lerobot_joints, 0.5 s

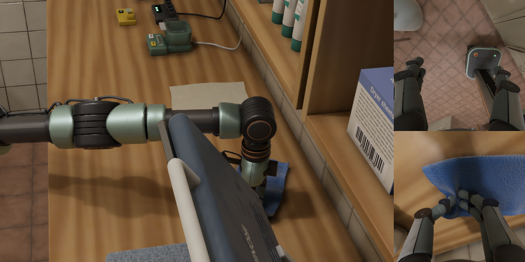R joints -33 113 26 -50 90 108, 330 -814 22, 4 -4 -100, 96 28 2, 3, tips 0 -14 145, 12 6 147, -12 6 148. L joints 14 125 138 -55 76 -51, 313 326 18, 0 0 -100, 0 -100 0, 126, tips 0 75 145, 12 -74 147, -12 -74 147. Torso joints 480. Camera -523 -1192 917, 68 42 -60, 55 -84 3
{"right_j1.pos": -32.9, "right_j2.pos": 113.1, "right_j3.pos": 26.0, "right_j4.pos": -50.2, "right_j5.pos": 90.3, "right_j6.pos": 107.8, "right_grip.pos": 2, "right_thumb_x.pos": 0.0, "right_thumb_y.pos": -13.6, "right_thumb_z.pos": 145.4, "right_index_x.pos": 11.5, "right_index_y.pos": 6.3, "right_index_z.pos": 146.8, "right_middle_x.pos": -11.5, "right_middle_y.pos": 6.3, "right_middle_z.pos": 147.6, "left_j1.pos": 13.9, "left_j2.pos": 124.9, "left_j3.pos": 137.6, "left_j4.pos": -55.2, "left_j5.pos": 75.6, "left_j6.pos": -51.4, "left_grip.pos": 100, "left_thumb_x.pos": 0.0, "left_thumb_y.pos": 75.2, "left_thumb_z.pos": 145.4, "left_index_x.pos": 11.5, "left_index_y.pos": -74.1, "left_index_z.pos": 146.5, "left_middle_x.pos": -11.5, "left_middle_y.pos": -74.1, "left_middle_z.pos": 146.5, "t1.pos": 480.3}

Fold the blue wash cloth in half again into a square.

{"right_j1.pos": -24.3, "right_j2.pos": 113.9, "right_j3.pos": 32.3, "right_j4.pos": -58.5, "right_j5.pos": 89.5, "right_j6.pos": 113.1, "right_grip.pos": 0, "right_thumb_x.pos": 0.0, "right_thumb_y.pos": -2.7, "right_thumb_z.pos": 140.9, "right_index_x.pos": 11.5, "right_index_y.pos": -2.4, "right_index_z.pos": 142.8, "right_middle_x.pos": -11.5, "right_middle_y.pos": -4.4, "right_middle_z.pos": 142.9, "left_j1.pos": 13.8, "left_j2.pos": 124.7, "left_j3.pos": 137.5, "left_j4.pos": -55.4, "left_j5.pos": 75.8, "left_j6.pos": -51.3, "left_grip.pos": 100, "left_thumb_x.pos": 0.0, "left_thumb_y.pos": 75.2, "left_thumb_z.pos": 145.4, "left_index_x.pos": 11.5, "left_index_y.pos": -74.1, "left_index_z.pos": 146.5, "left_middle_x.pos": -11.5, "left_middle_y.pos": -74.1, "left_middle_z.pos": 146.5, "t1.pos": 480.3}
